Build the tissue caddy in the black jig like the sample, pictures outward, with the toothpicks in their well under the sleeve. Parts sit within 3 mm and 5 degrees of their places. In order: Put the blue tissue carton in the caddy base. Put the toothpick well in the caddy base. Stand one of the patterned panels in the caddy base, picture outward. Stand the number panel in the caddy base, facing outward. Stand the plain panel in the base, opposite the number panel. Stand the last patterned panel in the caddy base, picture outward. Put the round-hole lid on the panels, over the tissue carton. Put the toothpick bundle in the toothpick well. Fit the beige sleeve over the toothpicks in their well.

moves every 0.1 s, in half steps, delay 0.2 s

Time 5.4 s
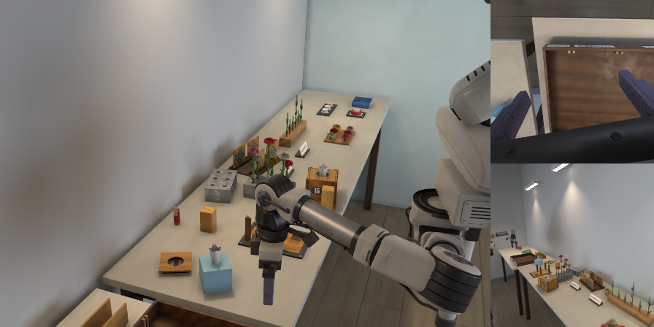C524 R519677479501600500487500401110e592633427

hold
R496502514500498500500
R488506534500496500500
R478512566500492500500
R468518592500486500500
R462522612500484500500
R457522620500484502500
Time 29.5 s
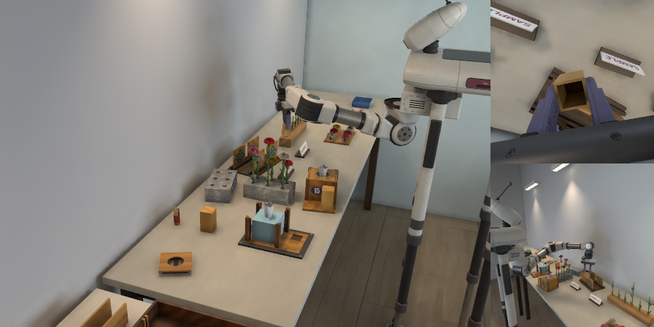C524 R552692780510599495526493404033e563640698

R527494372498442508500
R523494370498442508500
R519494370500442508500
R515494370502442506500
R513494370502442506500
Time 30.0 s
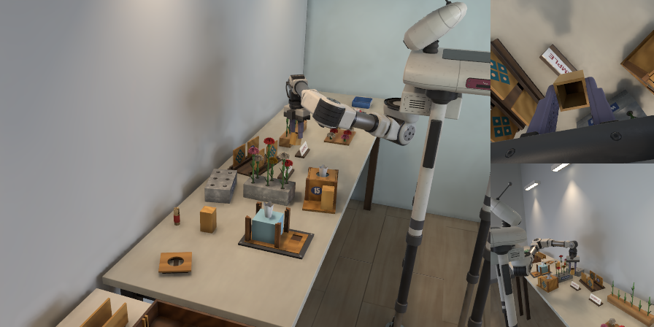C524 R559690748504600497569495428033e575634665

R509492368502442506500
R507492368502442508500
R503492368504442508500
R499494370504442506500
R495494370504442506500
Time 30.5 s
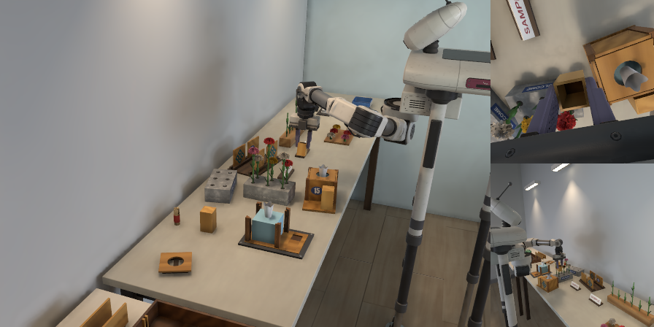C524 R562689716498600500596502471033e600632637

R491494370506442506500
R489492368506442506500
R485492368506444504500e598508472
R483494370506444504500
R479494370508444506500
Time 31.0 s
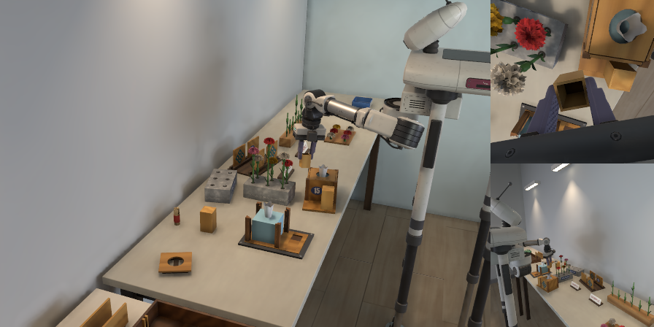C524 R560687683492600503597507521033e630636622

R479494370508444506500
R479496372510444504500
R479506374510444504500
R479518374510446504500
R481540380510448504500e518554488
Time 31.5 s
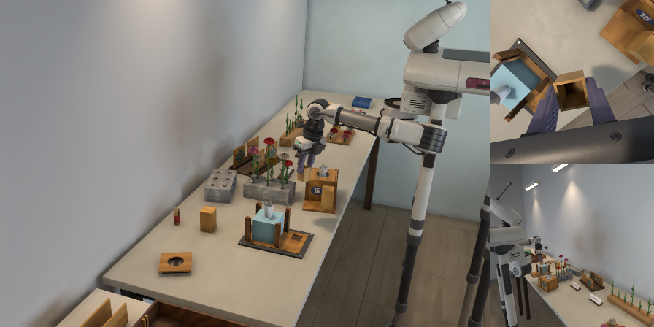C524 R555686651486599506575507565033e647639619

R482562390510452502500e508576486
R484588410508462502500e502600486
R488604430506470502500e500604490
R492612456504480502500e500604496
R494606476502488500500e500592502
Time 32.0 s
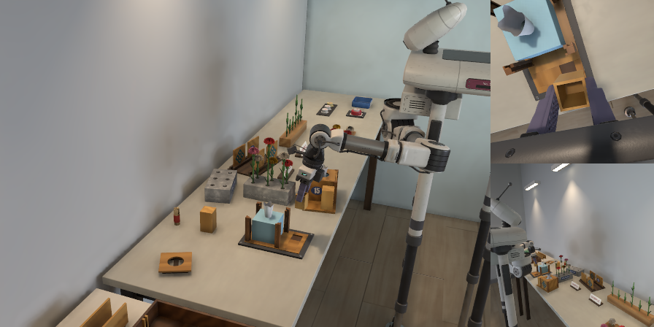C524 R551700624481598508544501590033e651653616

R498586490e498584506
R498552498
R500530502
hold
hold
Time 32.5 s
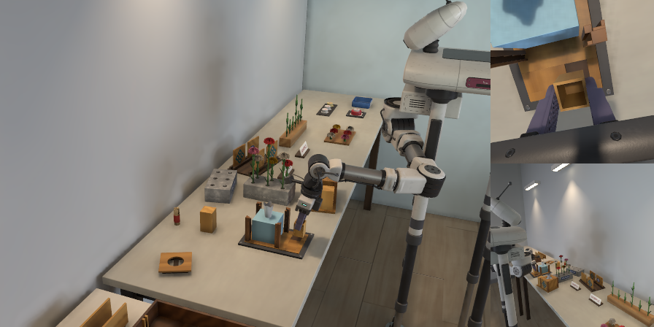C524 R550721619480598508536500593033e651675616

hold
hold
Re496528504
Re492556510
Re486570514
Re484568518
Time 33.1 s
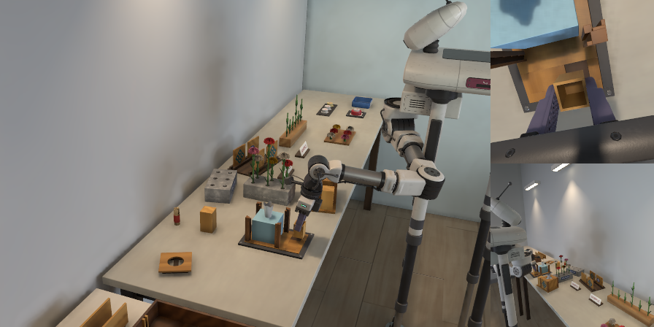C524 R550721619480598508537500593033e651677617

Re480568520
R500502500e478568524
R500504502498500502500e486558522
R498506510496500510500
R496508514494500514500
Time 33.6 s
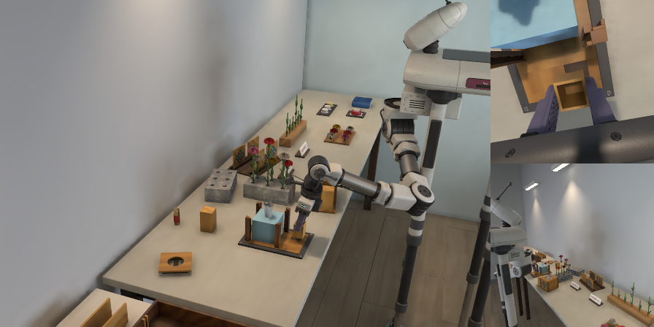C524 R550721619480598508537500593033e647694621

R496508514492500514500e526516506
R496506510494500512500e522504502
hold
hold
hold
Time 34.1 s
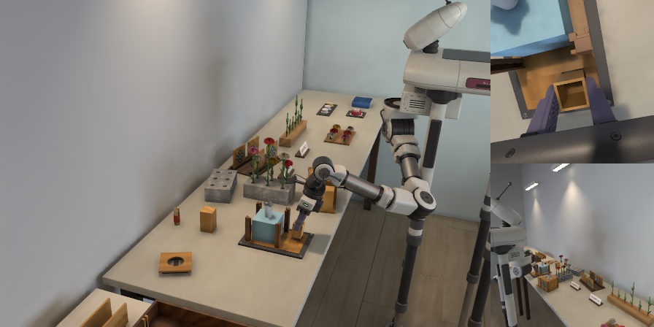C524 R549723622469595503536509593033e650701624

hold
R500500502e492514506
Re486528514
Re480538520
R500502500
R500506500
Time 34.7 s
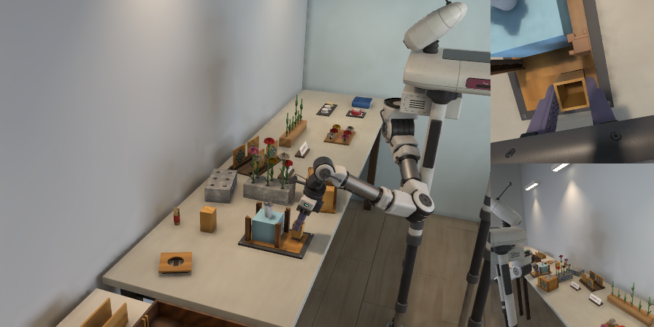C524 R549722622469595503536509593033e649703625

R500508498
R500510500
R502508500
R506506502
R506502502502500496500e504486492
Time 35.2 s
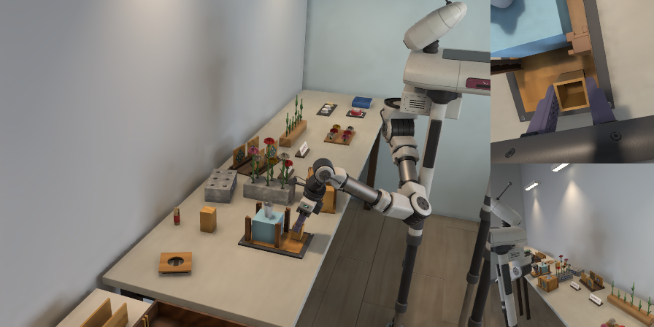C524 R549724622469595503536509593033e648707627

R500504502504500488500e490466482
R496504500508500482500e482448474
R496506500506500484500
R496508498504500488500e488468486
R498506500502500494500e494480492
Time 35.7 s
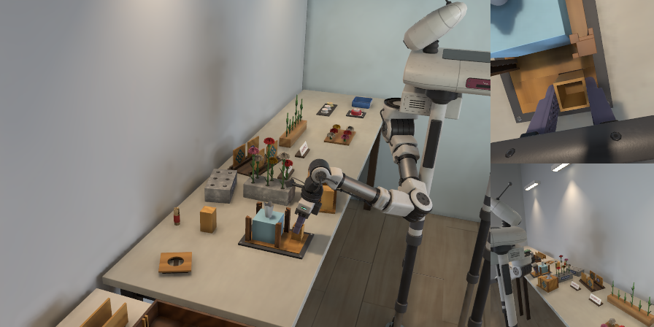C524 R549725622477597506536503593033e647702625

R498502500
hold
hold
R500502500500500500514
hold
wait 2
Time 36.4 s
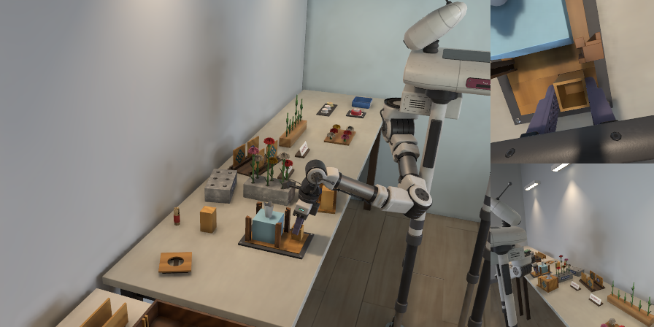C524 R548726622480598507536500593033e646698623

hold
hold
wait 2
R498476500
R500450500e498458484
R504416508500504500500e506412470
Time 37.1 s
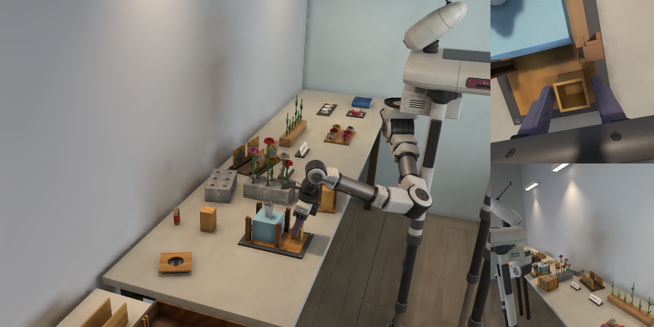C524 R548726622480598508536500593047e646698623

R512398522498508500497e512396468
R524398552496516500500e520394474
R538418582496524500500e520422486
R548444604494530498500e522444492
R553466616494534498500e518462496
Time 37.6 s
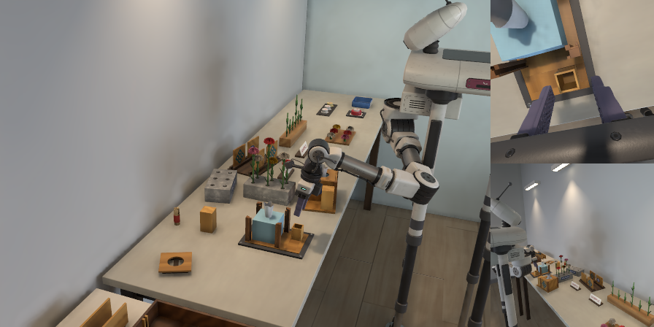C524 R551707626480598507541502591047e648679617

R555480620494536498500
R553480622494538498500
R549480624494538498500e482462500
R541480628494538496500
R533482630494538496500
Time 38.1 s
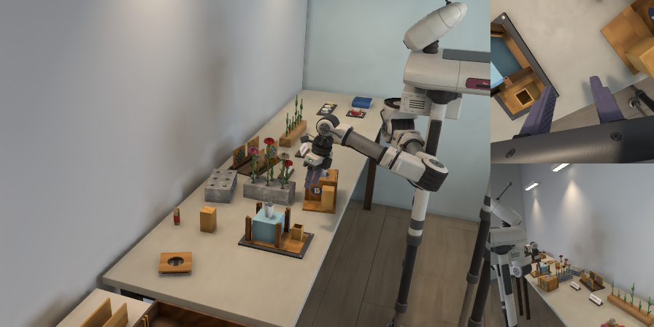C524 R564697654483598506565507575044e651669616

R523480632494540498500
R513480634494540498500
R503480634496540498500
R493480634496538496500
R485480634496538496500
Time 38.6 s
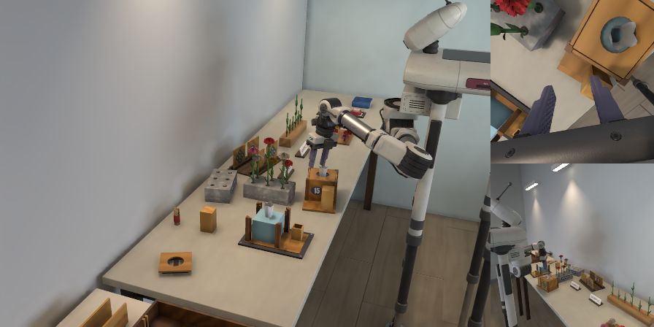C524 R571692686488599504587509549044e635657617

R477480632496538496500
R471480630496538498500
R469480630498536498500
R469482628498536498500
R471494618498534498500
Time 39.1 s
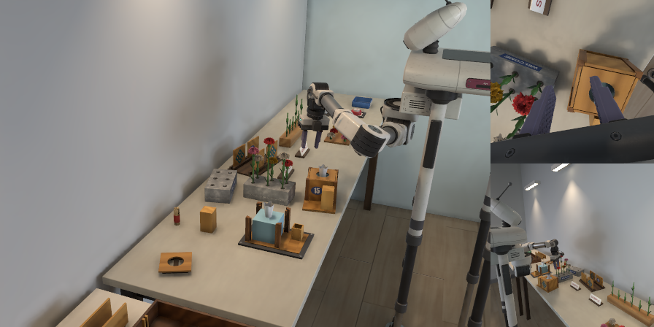C524 R567687719492600503598507518044e599645633

R476508602498530498500
R484526566498518500500
R492534530500508500500
R496526506
hold
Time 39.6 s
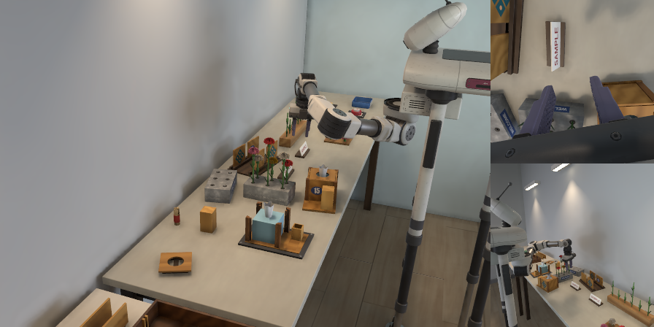C524 R561687746495600502599505491044e578641656

hold
hold
R488504520500506500500
R476510544498514498500
R458518576498524498500
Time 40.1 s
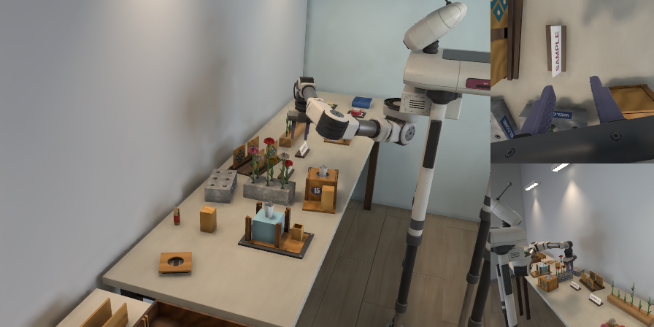C524 R561691747495600502599505491044e577643657

R448524596498530498500
R440526610498534498500
R437528614496536498500
R438526612498534496500
R444524602498532498500
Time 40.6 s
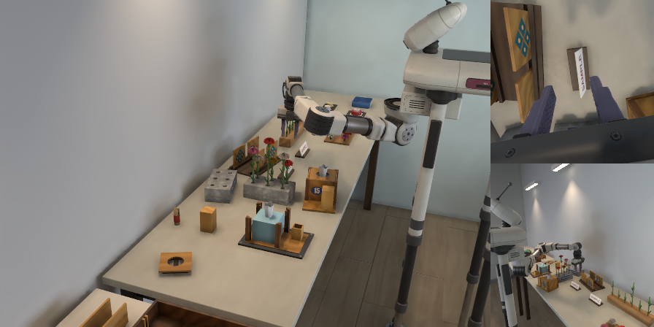C524 R550695765497600501596503471044e567645676

R456518578500524498500
R472512552500516500500
R484506526502508500500
hold
hold
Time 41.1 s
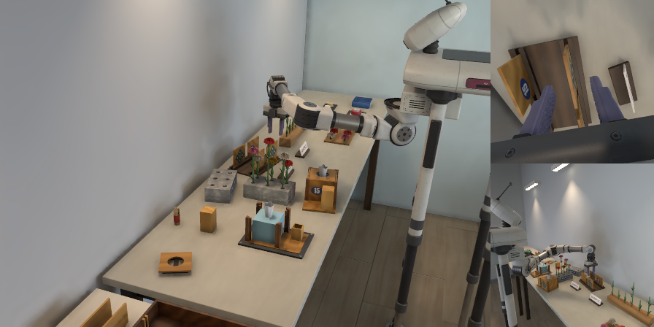C524 R538700787500600500586499449044e561649700

hold
R498516492500502500480
R496534484
R496546482500502500500
R496546488500502500500
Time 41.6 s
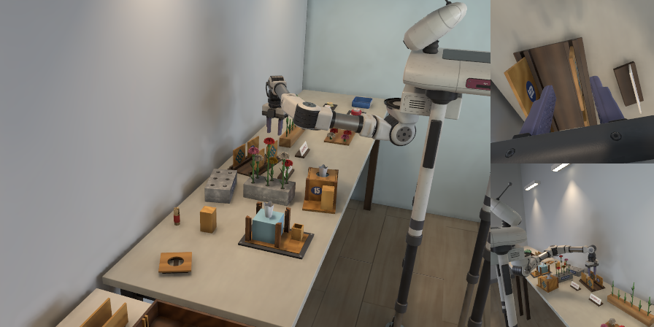C524 R537701788500600501585500447044e561649701

R498544496
R500536500
R500522500
hold
hold
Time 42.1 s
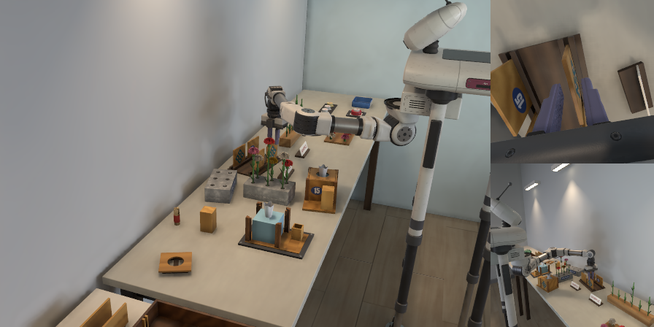C524 R536712786500600500584500446024e560655698

hold
R500500500500500500476
hold
hold
hold
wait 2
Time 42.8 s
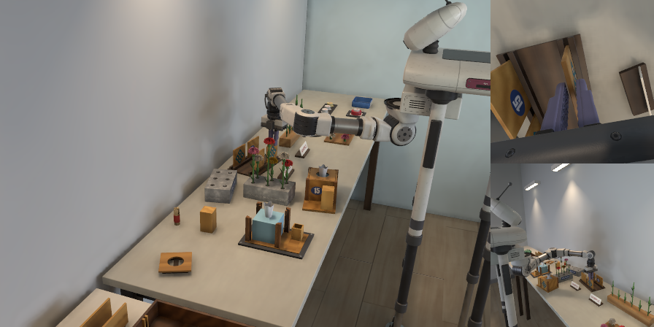C524 R536713786500600500584500446006e560655698

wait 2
R502476500e500494502
R502448500e502480500
R502414494500498502500e504462498
R504394484500496500500
R508388460500486500500
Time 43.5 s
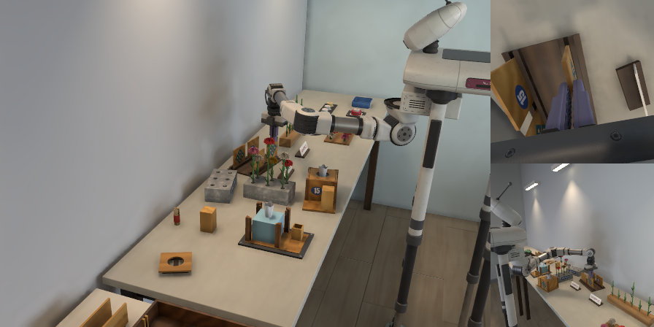C524 R536707786500600501584500446005e560654698

R514396432500478500500
R522418404500468500500
R527438386500462500500
R527454376500458500500
R527458374500458500500
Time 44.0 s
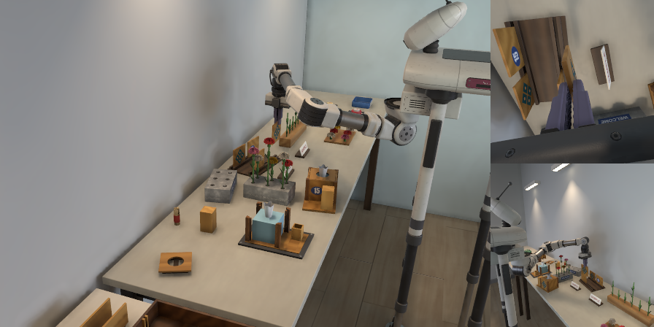C524 R540682770499600501592501462005e564641687

R529460374500458500500
R527460374500458500500
R521458372500458500500
R515458370500458498500
R509458370502456498500
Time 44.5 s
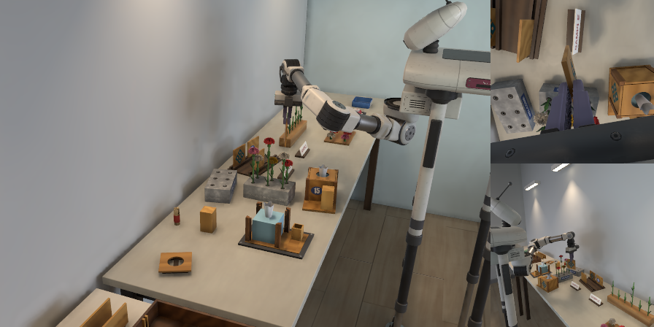C524 R547671739498600501600503497005e578635659

R505460370502456500500
R497458372502456500500e586482434
R491458372500456500500e592462448
R483456374500456500500e584464460
R477458374500458502500
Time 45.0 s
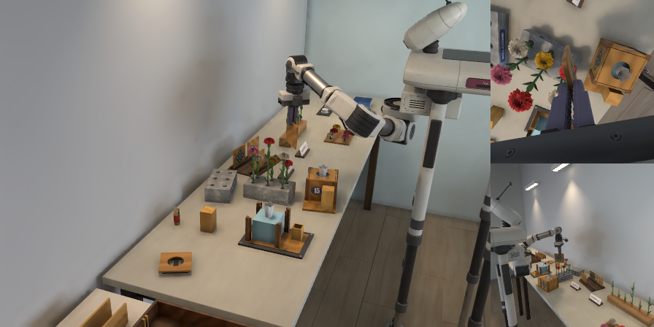C524 R548661707497600502594502534005e598632638

R471460376502458502500
R465460376502458500500
R461462376500458500500
R457470378500458500500
R455490378500458502500
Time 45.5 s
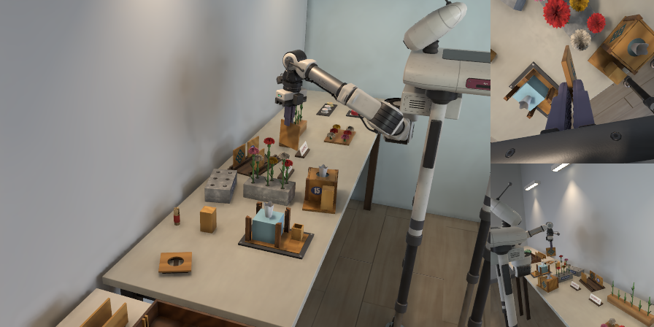C524 R541650676496600502575501566005e614627631

R455514380502458500500
R456548390502462500500
R462578406500466500500
R470608430500476502500
R480620452500484502500
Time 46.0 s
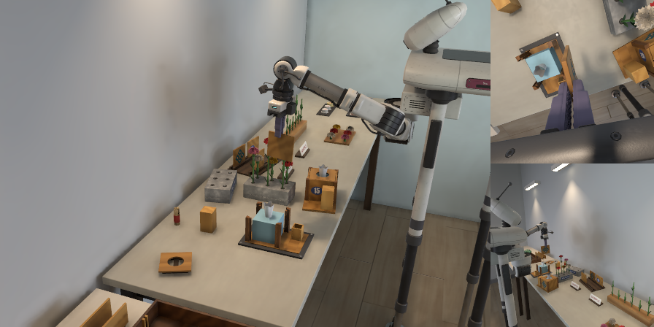C524 R531653647496600503547499588005e615628630

R488622472500490500500
R492612484
R496588494500498500500
R498560498
R500528500
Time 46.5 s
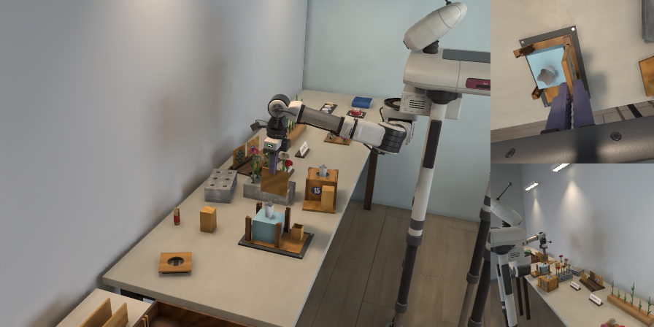C524 R527681637495600502537500593005e617641624

hold
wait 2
R502500498
R502502496
R502504496
R502508498
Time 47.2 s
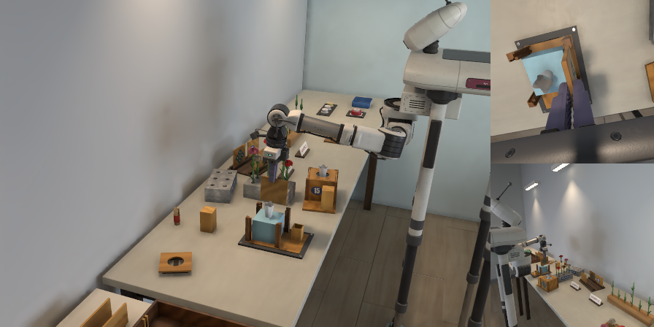C524 R527687637495600502537500593005e618645623

R502510500
R500512500
R500510500
R504508498
R504504498498498498500
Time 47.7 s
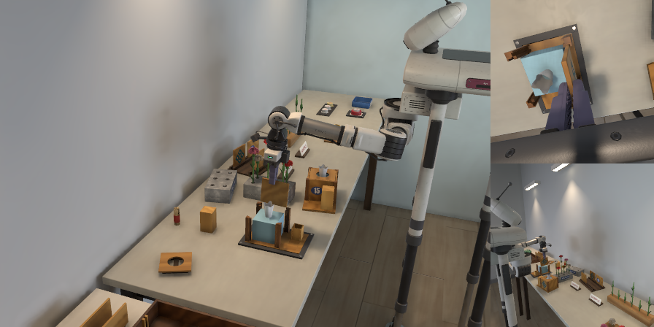C524 R527689636495600502537500593005e618646623

R498504502498498494500
R496506504496500490500
R496506506
R500504504498500496500
R500504504
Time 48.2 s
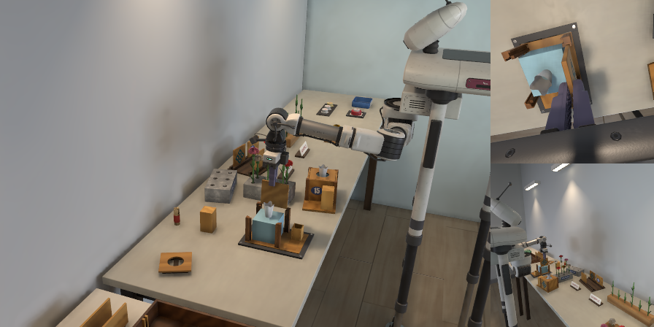C524 R527690636498600501536500593005e617646623

R500508502
R498512500
R498512498
R498508498
hold
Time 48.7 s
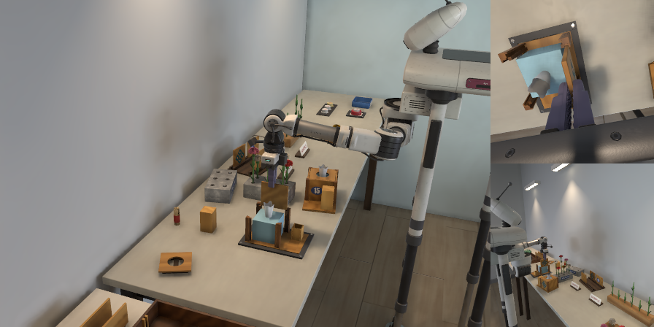C524 R527692637500600500536500593005e615647624

hold
hold
R500520500
R500540500
R502558500
R500562500
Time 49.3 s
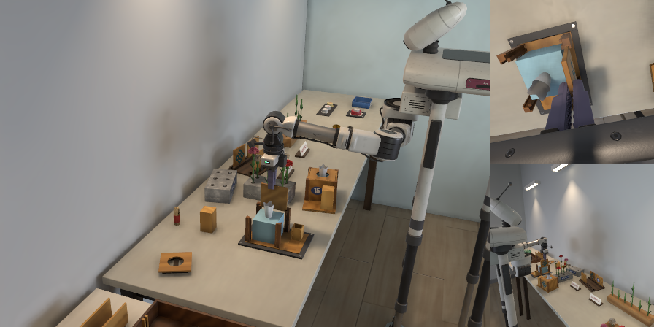C524 R527694637500600500536500593005e615648624

R500560498
R500554500
R500542500
R500532500
R500516500
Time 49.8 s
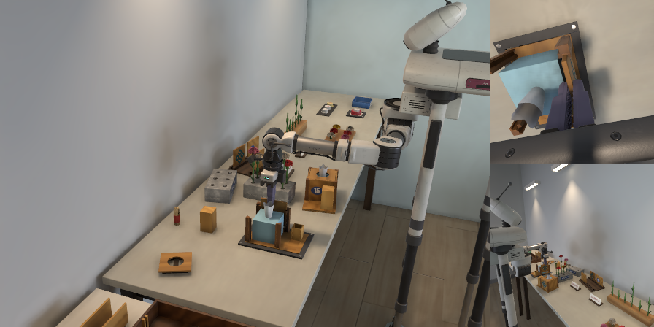C524 R527709637500600500536500593005e616655622

hold
hold
R500500500500500500514
hold
hold
hold
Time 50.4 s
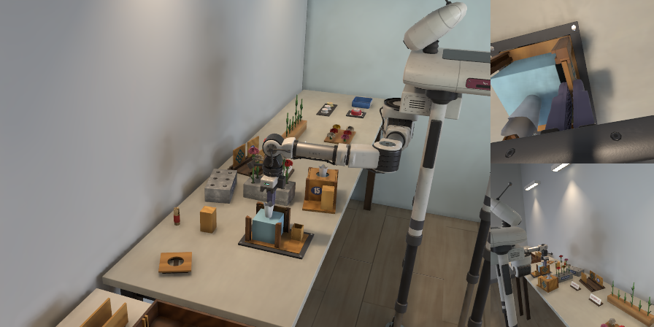C524 R527713637500600500536500593005e616657622

hold
hold
hold
hold
R500478500
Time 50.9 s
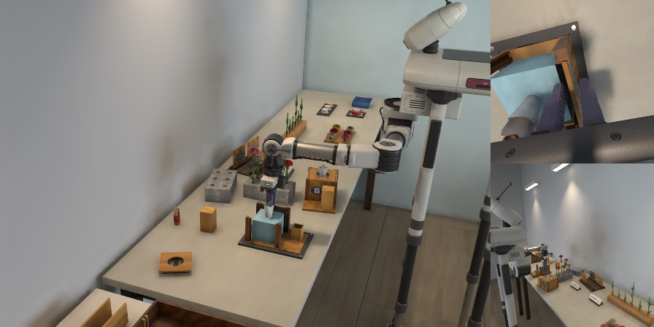C524 R527713637500600500536500593019e616657622

R498456504500498500526
R482440528500492500500
R464442556500486500500
R446462584500478500500
R436484600500474500500
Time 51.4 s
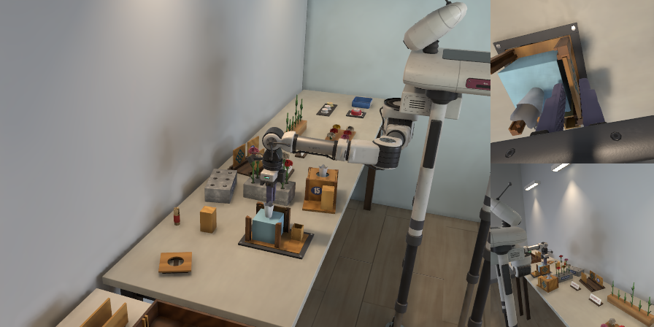C524 R526706638500600500534500594019e615653623

R430498608500472500500
R428500610500470500500
R430500610500470500500
R432500612500470502500
R437500614500470502500
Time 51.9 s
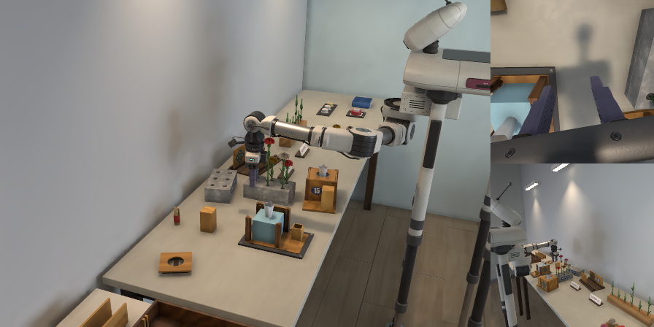C524 R510701662500600500513500599045e596649635

R443500618500470502500
R455500620500468500500
R465500624500468500500
R479500626500468500500
R487500630500468502500
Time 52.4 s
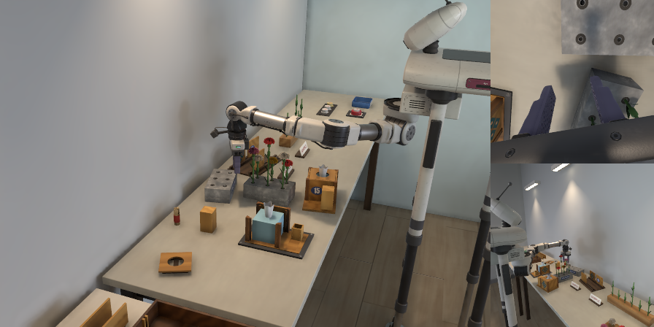C524 R495701691500600500486500599045e577649654

R497500630500468502500
R503500630502468502500
R511500628502466500500
R515498626500466500500
R521498628500468500500
